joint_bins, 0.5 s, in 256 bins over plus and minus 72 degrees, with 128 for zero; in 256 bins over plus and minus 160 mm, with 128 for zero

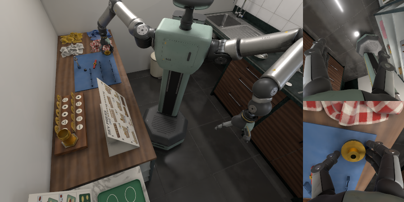R joints 66 131 -146 67 -18 39 -96, -247 -736 812, 1 0 -100, -76 65 0, 67, tips 0 -45 145, 23 40 147, 0 40 147, -23 40 147. L joints -23 131 17 121 -59 25 -127, 434 372 1016, 0 0 -100, 0 -100 0, 126, tips 0 76 145, 23 -74 147, 0 -74 147, -23 -74 147. Torso joints 716. Base. Camera 890 42 1706, -60 -15 -79, -29 96 4

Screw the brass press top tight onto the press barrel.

129 128 127 128 128 128 128 94 128 136 127 128 123 127 128 124 127 128 124 127 128 128 128 128 128 128 128 255 128 128 128 128 128 128 128 128 128 128 128 128 128 128 128 128
